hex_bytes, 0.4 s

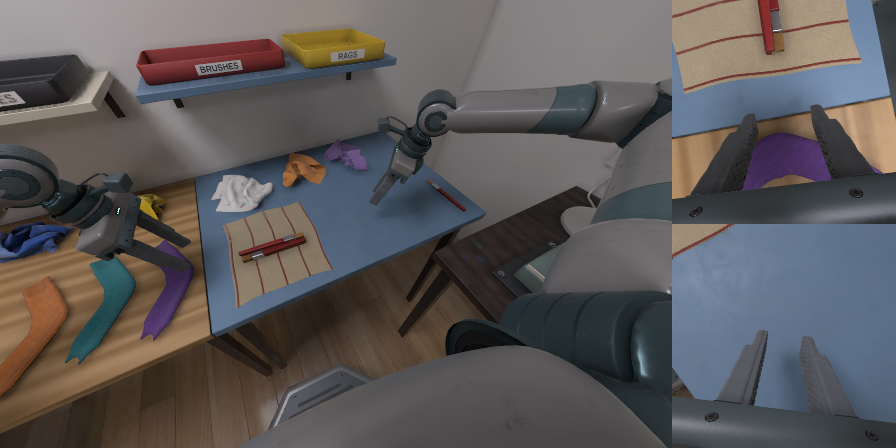R 118 441 490, -32 94 10, 31 0 95, 36. L -348 430 281, 32 94 13, 38 0 -92, 59. Base. Head -23 49. Camera 530, 0 76 65, 100 0 0

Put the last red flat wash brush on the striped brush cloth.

516ABA73F7566CAAAAB158008008008008008008A1800800800800800
